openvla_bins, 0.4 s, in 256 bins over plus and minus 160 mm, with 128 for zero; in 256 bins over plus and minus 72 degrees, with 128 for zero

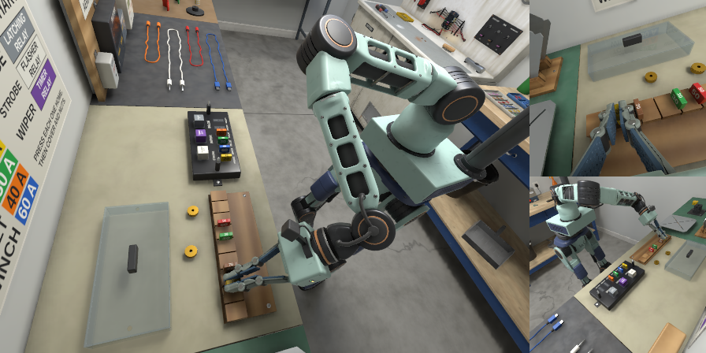R -59 209 497, -86 44 27, -22 -79 57, 7. Base. Camera 1445, 21 -61 -77

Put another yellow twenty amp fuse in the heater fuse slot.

133 109 108 128 128 128 0 128 128 128
